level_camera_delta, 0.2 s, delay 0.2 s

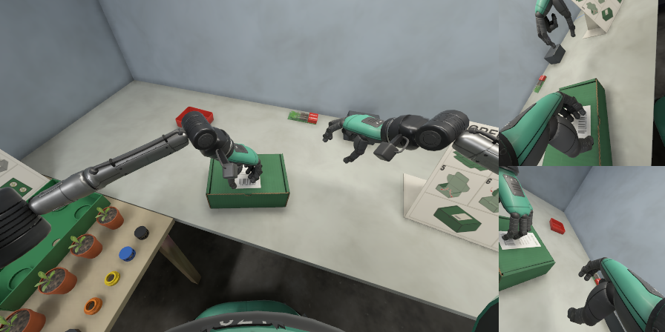R 243 389 393, -12 97 22, -51 -25 83, 63, tips 15 8 124, 24 86 126, 6 86 125, -10 41 66, -22 39 60. L -14 459 330, -8 99 -6, -87 -10 -49, 42, tips 15 -18 124, 21 -75 125, 4 -76 126, -13 -76 122, -27 -78 109. Base. Head -3 46. Camera 575, 0 77 64, 100 0 0

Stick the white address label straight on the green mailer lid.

R500500500500500500501t500500500i500500500m500500500r500500500l500500500 L512521505500500500501t500500500i500500500r500499500l500500500 B500500500
